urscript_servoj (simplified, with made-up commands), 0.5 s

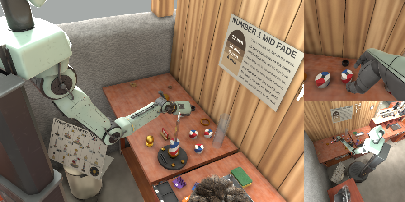R joints 17 20 71 -9 -37 46, 772 -192 819, 47 17 -87, 62 -76 19, 38, tips 20 17 149, 20 96 150, 8 52 89, -13 48 79. Torso joints 673. Base. Camera -323 -575 1836, 68 37 -64, 51 -86 5
servoj([0.2935, 0.3523, 1.2325, -0.1536, -0.6403, 0.7969])
rq_move(171)
set_thumb([0.020, 0.017, 0.149])
set_index([0.020, 0.096, 0.150])
set_middle([0.008, 0.052, 0.089])
set_ring([-0.013, 0.048, 0.079])
set_torso([0.673])
set_base([0.000, 0.000, 0.0000])

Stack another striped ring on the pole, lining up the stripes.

servoj([0.2830, 0.3947, 1.1413, -0.1714, -0.5936, 0.8239])
set_ring([-0.013, 0.049, 0.080])
set_base([0.000, 0.000, 0.0004])
